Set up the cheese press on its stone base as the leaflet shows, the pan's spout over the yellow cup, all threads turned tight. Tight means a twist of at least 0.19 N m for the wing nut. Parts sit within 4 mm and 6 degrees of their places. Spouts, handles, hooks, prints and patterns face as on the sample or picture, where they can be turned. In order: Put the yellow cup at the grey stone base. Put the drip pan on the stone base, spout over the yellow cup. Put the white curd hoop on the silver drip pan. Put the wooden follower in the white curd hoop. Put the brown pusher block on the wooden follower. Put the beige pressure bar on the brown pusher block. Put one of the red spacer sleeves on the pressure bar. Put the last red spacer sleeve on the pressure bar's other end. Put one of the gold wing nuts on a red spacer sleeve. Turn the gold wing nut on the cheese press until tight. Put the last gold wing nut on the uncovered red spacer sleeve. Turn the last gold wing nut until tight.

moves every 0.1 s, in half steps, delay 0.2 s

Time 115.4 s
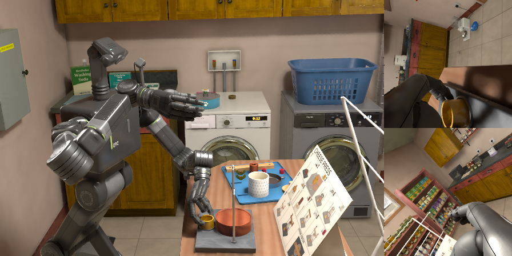C519 R500583568597515516517496401096t515488623i521606624m504606625r487607622l472604602e413612527 L506701597542583463566500575042t516482625i524426626m506426625r490457556l478458551e488688701

Lt500496500i500502500m500502500
Lt500501500i500499500m500499500
Lt500501500i500498500m500499500
Lt500501500i500498500m500498500
Lt501502500i500497500m500497500
Lt501505500i500494500m500495500r500501501l500501501
L499498503t500504500i500495500r501503503
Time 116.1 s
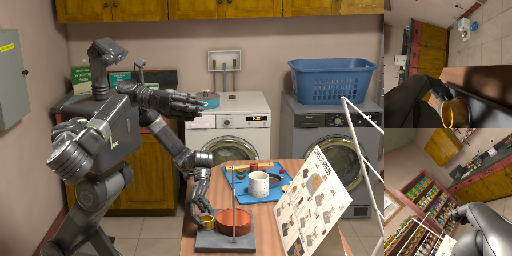C519 R500583568598515516517496401096t515488623i521606624m504606625r487607622l472604602e413612527 L506701597542583463566500575047t515485625i524424626m506423625r490457556l478458551e488688701

Lt499502500r500502506l501502505
Lr500501504l501501503
L499496503r500500503l501501506
L499482503r500500502
L499468503r500500502l500501504
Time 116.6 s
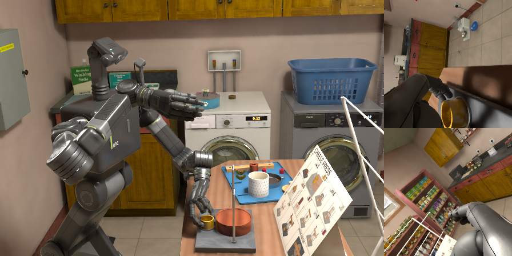C519 R500583568598515516517496401096t515488623i521606624m504606625r487607622l472604602e413612527 L505701597542583463566500575055t515488625i524419626m506419625r490460561l478460555e488688701

L501460502r500500502l500500502
L501464502r500500502
L499476503r500500502
Lr500500502
hold
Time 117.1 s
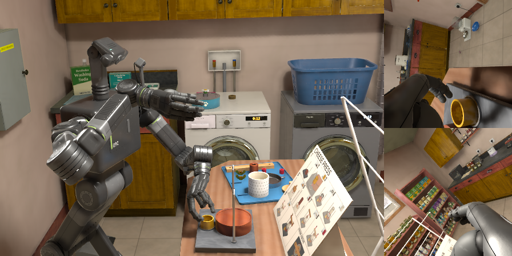C519 R500583568598515516517496401096t515488623i521606624m504606625r487607622l472604602e413612527 L506694597542583463566499575055t515488625i524418626m506419625r490460564l478461559e490685699

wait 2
Lt500505500i500492499m500496500r500500501
Lt499521499i499476495m500483498r500501512l501502506
Lt500537491i498466490m499468493r497477541l499494530
Lt500540483i497461483m498461486r495435546l495460545
Lt499528483m498467484r495417527l488422525
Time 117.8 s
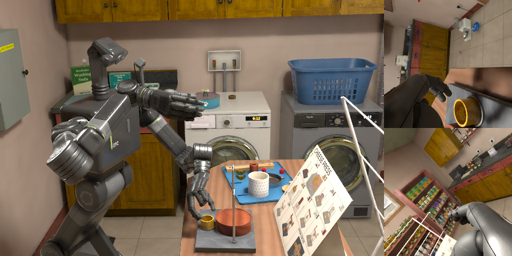C519 R500583568598515516517496401096t515488623i521606624m504606625r487607622l472604602e413612527 L505693597542583463566500575080t514501625i523404623m506409625r490461573l479462563e491685699

Lr500436502l492424498
Lt501506495m499492495l495454482
Lt501502498i500499499r502485492l501485488
L501496502500498500500t501496504i500503503m500502503r501497501l503501501
L499482503496490502500i500505504m500505504r500501503l503503503
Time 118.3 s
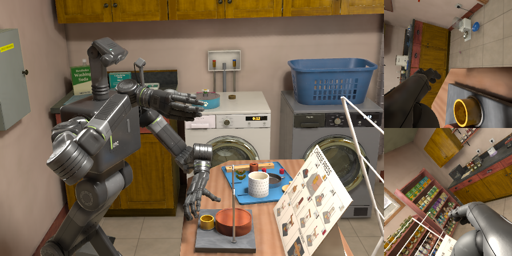C519 R500583568598515516517496401096t515488623i521606624m504606625r487607622l472604602e413612527 L505693597542583463566500575096t514536607i521371608m504370608r487377609l468380590e491685699

L498466501492480502500t500495505i500505505m500505505r500504504
L496452502488472503500t500495503i500506504m500505504r500505504
L498442501486464504500t500496503i500505504m500505504e492504488
L498436501486462504500e503496488
L498436501486462504500t500498501m500503502e514488487
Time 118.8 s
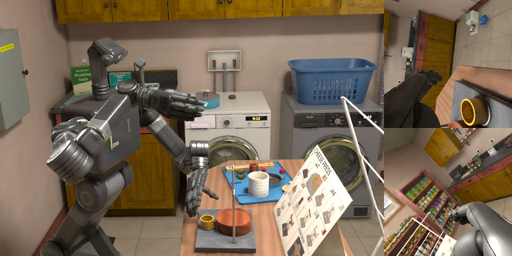C519 R500583568597515516517496401096t515488623i521606624m504606625r487607622l472604602e413612527 L506686597546581465555505584096t515530613i521378613m504376614r487377612l471382592e489686697

L499438503486462504500t500501499m500501500e524480491
L500440504485460505500t500497502i500504502m500502501e526476490
L502446508485462505500t501500500i500501500m500499500e521478488
L504452509486462504500t500495502i500502501m500501500e519480484
L509458514486462504500t500500499i500498499m500499500e517480485
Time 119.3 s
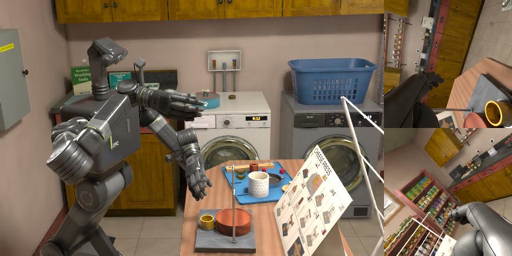C519 R500583568598515516517496401096t515488623i521606624m504606625r487607622l472604602e413612527 L506671597554580472523518596096t515527615i521382616m504380616r488379613l471382592e494682694

L510462517486462504500e519480489
L515468522485460505500t500502499e516482492
L516474526486460504500t501501500e518480496
L520480528486460504500m500501500e510488498
L523484531486462502500
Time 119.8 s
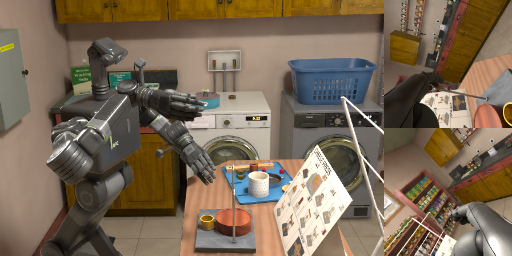C519 R500583568598515516517496401096t515488623i521606624m504606625r487607622l472604602e413612527 L509662601558579482490530595096t514526615i521380616m504379616r488379613l471382592e498677692

L525492535486462504500
L527498538486462504500
L531504543486460504500
L534508546486460504500
L536510549486460504500
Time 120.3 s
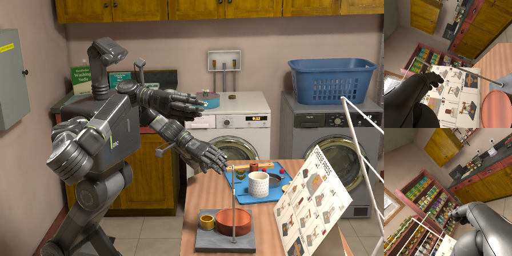C519 R500583568597515516517496401096t515488623i521606624m504606625r487607622l472604602e413612527 L515660609560580492458540582096t515526615i521380615m504380616r488379613l471382592e496679692

L536512549486462504500
L538512549486462504500
L538512549486460504500
L535512548486460502500e480518505
L535512548486462502500
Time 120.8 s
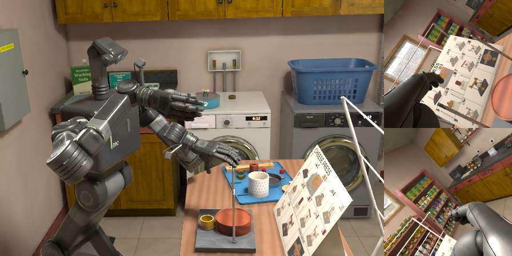C519 R500583568597515516517496401096t515488623i521606624m504606625r487607622l472604602e412612527 L525663621558582502432546558096t515526615i521380615m504380616r488379613l471382592e492683695

L536512549486462504500
L538512549486462504500
L538512549486460504500
L538512549486460504500
L536512549486460504500
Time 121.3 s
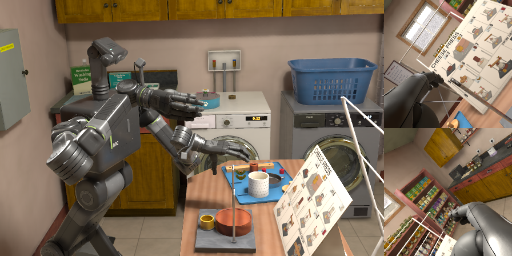C519 R500583568598515516517496401096t515488623i521606624m504606625r487607622l472604602e413612527 L534667633553584510417549526096t515526615i521380615m504380616r488379613l471382592e488687696

L536512549486462504500
L538512549486462504500e503498501
L538512549486462504500
L538510549486462504500
L537512551486460504500
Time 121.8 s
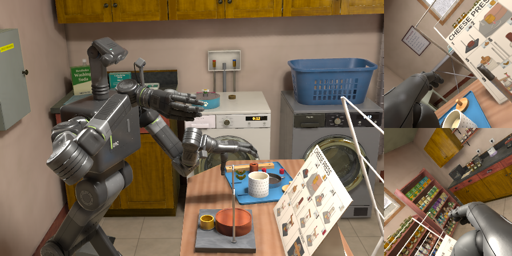C519 R500583568598515516517496401096t515488623i521606624m504606625r487607622l472604602e413612527 L543670645544588517412546490096t515526615i521380615m504380616r488379613l471382592e488687696

L536510549486460504500
L536510549486460504500
L539510550486462504500
L539512550486462504500
L536512549486462504500
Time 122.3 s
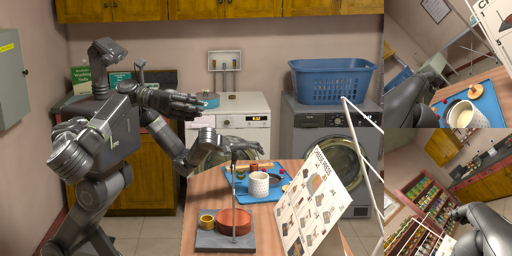C519 R500583568597515516517496401096t515488623i521606624m504606625r487607622l472604602e413612527 L552674657534592519419539456096t515526615i521380615m504380616r488379613l471382592e488686694

L536512549486462504500e503494479
L537512551488462503500e503492474
L537512551486462504500e506488475
L537510551486460502500e514482478
L537512551486460502500e517478479
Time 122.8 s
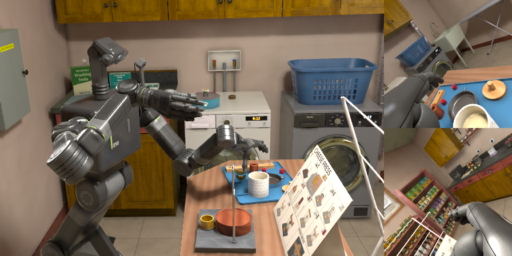C519 R500583568597516516517496401096t515488623i521606624m504606625r487607622l472604602e413612527 L562678669524595518438529428096t515526615i521380615m504380616r488379613l471382592e490684689

L536514549486462504500e520476482
L535510548488464503500e524474485
L521506532492476502500
hold
hold
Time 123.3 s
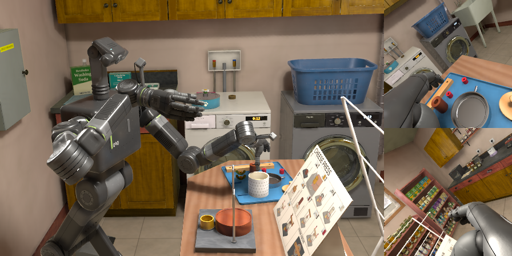C519 R500583568597516516517496401096t515488623i521606624m504606625r487607622l472604602e413612527 L571681681516598513464518408096t515526615i521380615m504380616r488379613l471382592e495678684

hold
hold
L514504520495486503500
L528514538488470503500
L532528545486462504500
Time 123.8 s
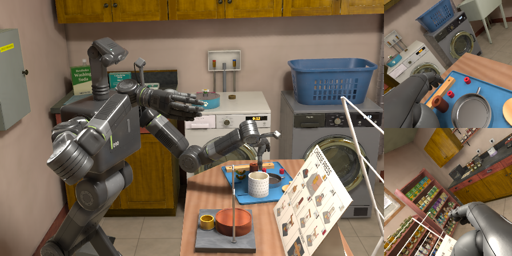C519 R500583568598515516517496401096t515488623i521606624m504606625r487607622l472604602e413612527 L571681682515598513466517407096t515526615i521380615m504380616r488379613l471382592e496677684

L527542538486462504500
L518556529486462504500
L512564521486464502500
L505564511490470502500
L503554505492478502500
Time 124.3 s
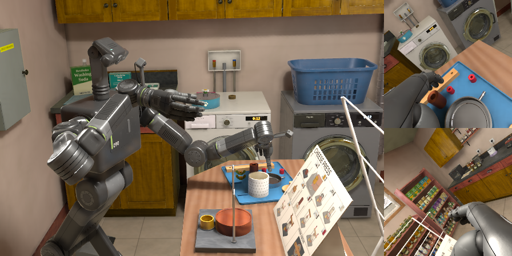C519 R500583568597516516517496401096t515488623i521606624m504606625r487607622l472604602e413612527 L578692690508600505498505400096t515526615i521380615m504380616r488379613l471382592e501670683

L499532503496488502500
L498512501
hold
L498498501499500498500
hold
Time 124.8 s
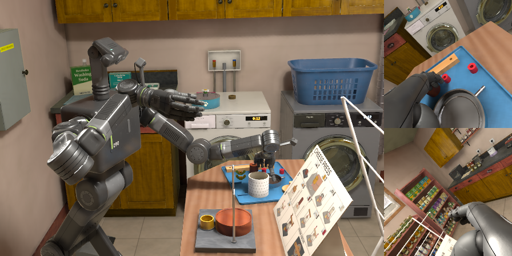C519 R500583568597516516517496401096t515488623i521606624m504606625r487607622l472604602e413612527 L579701691507600501511501401096t515526615i521380615m504380616r488379613l471382592e502669682

hold
L498508501t500496503i500505504m500504504r500506504l501504504
L498518501498498501500t500495503
L498524501i500506504m500505504r500506504l500504504
L499520503i500507504m500506503r500506503l500505504
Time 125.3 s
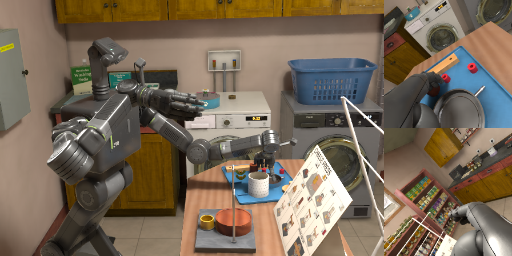C519 R500583568597515516517496401096t515488623i521606624m504606625r487607622l472604602e413612527 L579703691507600501511500401096t515525616i521382617m504381618r488382615l472384593e502669682

L499518503i500507504m500507504r500506503l500505504
L499516503t500499501i500506504m500506503r500505503l500505503
L498510501t500497502i500507503m500505503r500504503l500504503
Li500501500m500506502r500504502l500506504
Lt500501499m500505501r500506501
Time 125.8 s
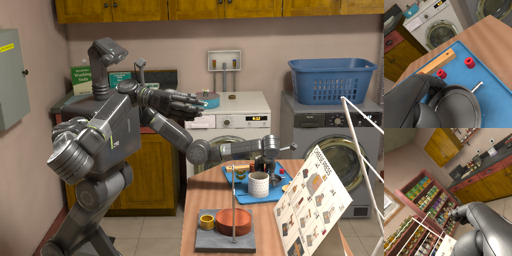C519 R500583568597516516517496401096t515488623i521606624m504606625r487607622l472604602e413612527 L579708691507600500512500401096t515521618i521391623m504390624r488390620l472392599e502670683

Lm500505500r500506500l500505503
L498502501t500496502i500502501m500501500r500506500l500504502
Lt500485505i500506502m500501500
Lt500476507i500510503m500503501
Lt500473506i500514504m500507501r500504501
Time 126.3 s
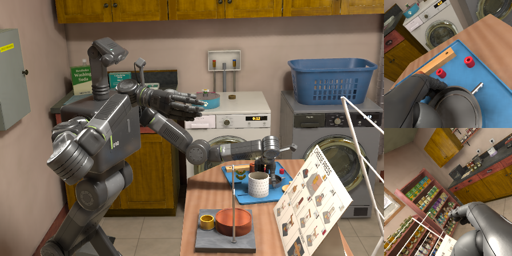C519 R500583568597516516517496401096t515488623i521606624m504606625r487607622l472604602e413612527 L579708691507600501512500401096t515522618i521393624m504395625r488399621l472399604e502670682

Lt498477505i499516505m500510502r500506501
Lt498479504i499517505
hold
Lt498478504r501506501
hold
Le504500514
Le508500527
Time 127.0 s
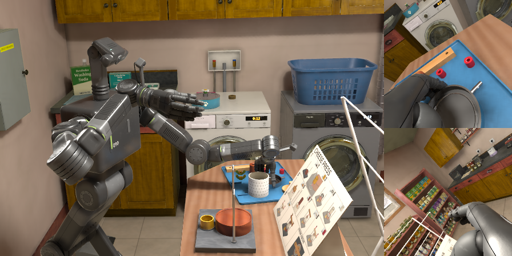C519 R500583568597515516517496401096t515488623i521606624m504606625r487607622l472604602e413612527 L579708691507600500512499401096t516517621i521392623m504394625r487398621l472400604e502670683

L499502503e510500535
Lt497478504m501509501e511500533
Le511498533
Le511496533
Le511494533
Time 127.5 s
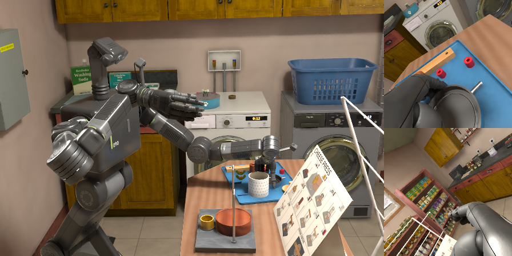C519 R500583568597516516517496401096t515488623i521606624m504606625r487607622l472604602e413612527 L579708691507600500512499401096t516517621i521392623m504394625r487398621l472400604e504670690

Le510492531
Lt496479504r502506501e512490530
Le512490530
Le511488528
Le508488523
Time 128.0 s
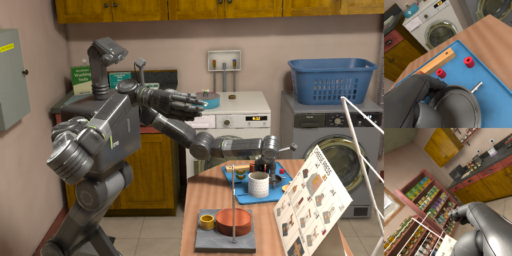C519 R500583568597516516517496401096t515488623i521606624m504606625r487607622l472604602e413612527 L579708691507600500512499401096t515518620i521392624m504394625r488398621l472400604e507668697

hold
Le508488518
Le513482527
Le513478529
Le514480525
